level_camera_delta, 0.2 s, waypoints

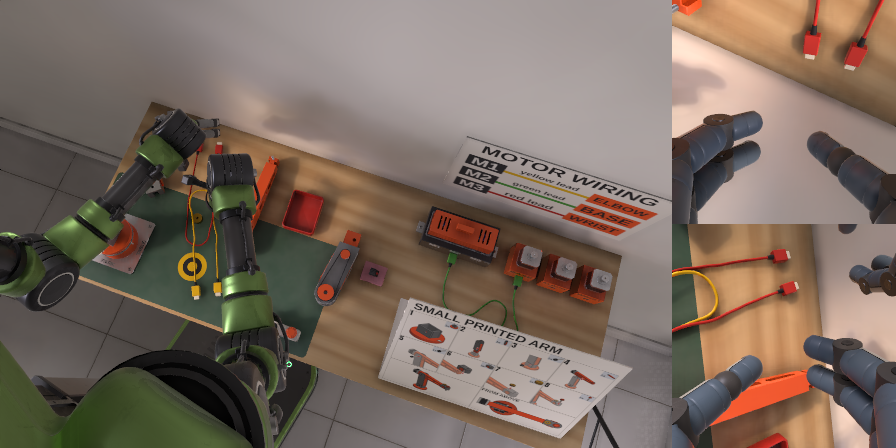R -254 1133 442, -15 79 59, 30 -54 79, 29, tips 0 -24 145, 12 22 147, -12 23 147. L -315 1133 565, 24 84 49, -97 22 10, 31, tips 0 25 146, 12 -23 147, -12 -23 147. Base. Camera 1285, -1 96 28, 100 1 0

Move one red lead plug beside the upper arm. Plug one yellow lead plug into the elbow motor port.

R500500480495511503502t500500500i500502500m500501499 L500504500495500503499t500499500i500500500m500501500 B500501500
